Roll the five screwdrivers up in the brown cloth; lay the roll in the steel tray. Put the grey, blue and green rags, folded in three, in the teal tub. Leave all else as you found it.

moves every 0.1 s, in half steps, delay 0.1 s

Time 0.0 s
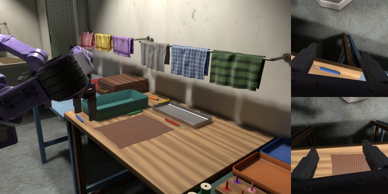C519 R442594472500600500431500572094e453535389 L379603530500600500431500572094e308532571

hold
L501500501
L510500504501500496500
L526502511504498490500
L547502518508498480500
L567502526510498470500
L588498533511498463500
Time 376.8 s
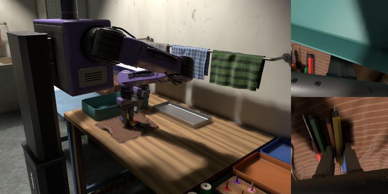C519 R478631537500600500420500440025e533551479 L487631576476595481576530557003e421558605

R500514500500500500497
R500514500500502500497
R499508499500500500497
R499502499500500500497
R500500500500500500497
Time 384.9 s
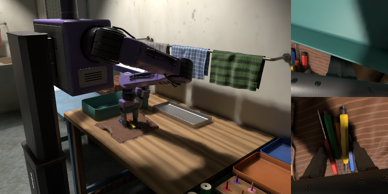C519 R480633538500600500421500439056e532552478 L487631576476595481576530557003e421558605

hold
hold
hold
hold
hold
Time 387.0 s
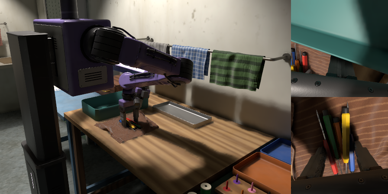C519 R480633538500600499421500439063e532552478 L487631576476595481576530557003e421558605

R500480500
R499474499
R503468497
R507464496e511482491
R514466494500500500497e514484486
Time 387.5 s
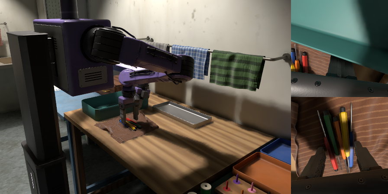C519 R480629538500600500421500439063e533549478 L487631576476595481576530557003e421558605

R525474491e515486479
R544484487e520488466
R562490483500500500497
R573496480
R578498478500500500497
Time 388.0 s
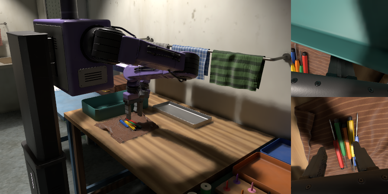C519 R487624536500600500421500439057e537546472 L487631576476595481576530557003e421558605

R572500481e518492448
R564502484500500500497e514496455
R552504487e508500463
R547508487500500500497
R535508490
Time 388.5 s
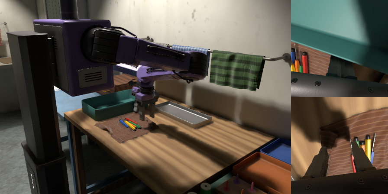C519 R503624532500600500421500439051e541544461 L487631576476595481576530557003e421558605

R520506494500500500497
hold
R500500500499500499497
hold
R500500500500500500497
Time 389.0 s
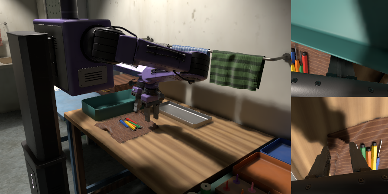C519 R507625530500600500421500439042e542544458 L487631576476595481576530557003e421558605

hold
R500500500500500500497
hold
R500500500500500500497
hold
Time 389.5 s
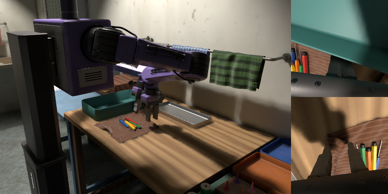C519 R507625531500600500421500439033e542544459 L487631576476595481576530557003e421558605

R500500500500500500497
hold
R500500500500500500497
hold
R499506496496500504500
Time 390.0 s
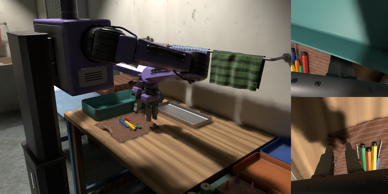C519 R507625531500600500421500439027e542544459 L487631576476595481576530557003e421558605

R499520490492500511500
R497528489487500516500
R497530492489500517500
R499526496492500511503
R500522497e494518503
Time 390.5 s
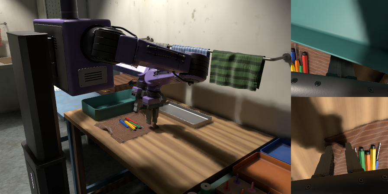C519 R507629529492599494421490439027e541546459 L487631576476595481576530557003e421558605

R499518499
R500516500
R501510501500500500500
R500506500
hold
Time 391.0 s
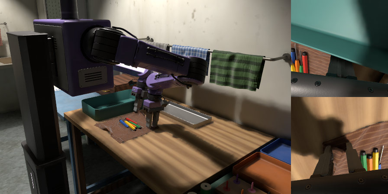C519 R507633529490599492422487440030e540549460 L487631576476595481576530557003e421558605

hold
hold
R501500501500500500497
R503500503
R504500504500500500497
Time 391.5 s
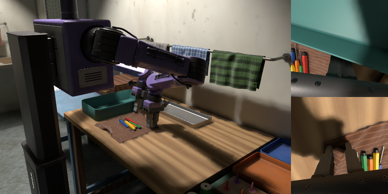C519 R507633529489599492422487440027e540549460 L487631576476595481576530557003e421558605

hold
R504500501500500500497
R504502501
R506502503500500500497
R504502504
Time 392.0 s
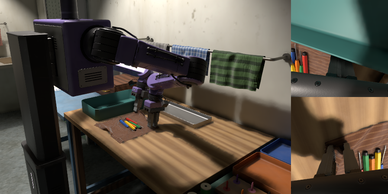C519 R508633529490599491422486440018e540549460 L487631576476595481576530557003e421558605

R504500504500500500497
hold
R503500503500500500497
R503502503
R504502504500500500497
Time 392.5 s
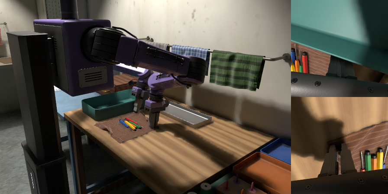C519 R509634530489599491421486440012e540549461 L487631576476595481576530557003e421558605

hold
R503500503500500500497
R504500501
hold
hold
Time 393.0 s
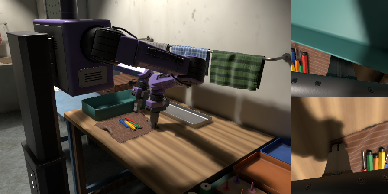C519 R510634531489599491422486440002e540548461 L487631576476595481576530557003e421558605

hold
R507490501 L497488497501500499500
R514478503 L494474494504500496500
R518470504e506488491 L490466493506500491500
R516468501 L489466492506500491500
R510468499 L487468490507500490500
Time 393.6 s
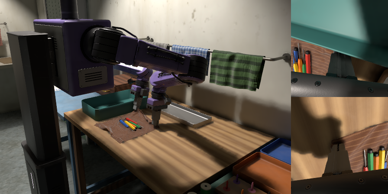C519 R512631531489599492421486440002e540547461 L486628575478596483577527558003e419556607

R506468494501500499500 L486470489508500491500
R501468490504500496500 L482472487510500490500e472492512
R496468487504500493500 L479472485508500489500
R493468484504500493500 L477474483508500489500
R487470485504500493500 L476480482508500489500
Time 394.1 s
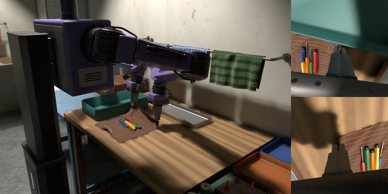C519 R513623530492599493421489439002e542543457 L483621573487599490579517559003e413553610

R486476483506500494500 L476484482508500489500
R483480483507500493500e503496480 L476486482508500489500
R479484482506500491500 L476488479508500489500
R476486479506500491500 L472490478508500489500
R473490476506500491500 L470492476510500487500e473504502
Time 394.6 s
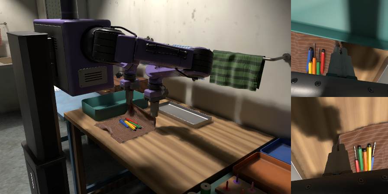C519 R510618526497600498421497439002e543540453 L477617569496600496580505560003e407551612

R473492479507500490500 L472494478508500489500
R482496485 L482498485507500493500
hold
L499500499
L500500500
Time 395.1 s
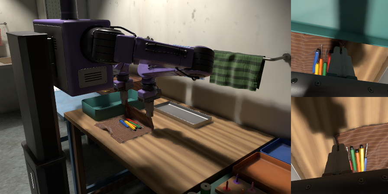C519 R505616522503600502421504439002e544539451 L472616565503600502580496560003e403552612

hold
R496500499 L497500500
R486502489504500496500 L490500493503500494500
R474504480508500491500 L482502485506500491500
R467506473510500487500 L473506479508500489500
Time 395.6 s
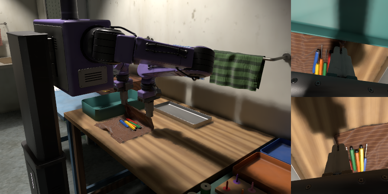C519 R504617522504600502421504439002e544539451 L472616564504600503580496560003e402551612

R464508473511500486500e499514493 L472506478508500489500
R467510476511500486500e496518499 L473508479508500489500
R472512478511500486500e494520500 L474510480508500489500
R474512480510500487500e496518504 L476512482510500490500
R476512482510500487500 L476512482511500489500
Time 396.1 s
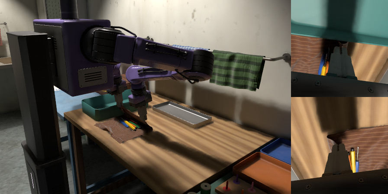C519 R497619516514598511422518440002e543542450 L466618560513599509579485560003e398553612

R479514482508500486500 L476516482511500486500
R480516483510500484500 L476518482513500484500
R482518485511500486500 L477520483514500483500e479526487
R482518487511500486500 L479522485514500483500
R484520487511500486500 L482524485511500483500
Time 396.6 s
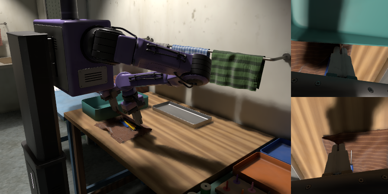C519 R492622513525595518425531442002e542546452 L461621556523596518576471558003e395557610

R484522487510500487500 L483524486511500483500
R484524487510500487500 L484526487513500484500
R484528487510500487500e483540506 L484528487511500486500
R486530489511500486500 L487530490510500487500
R486532489510500487500 L489528492508500489500
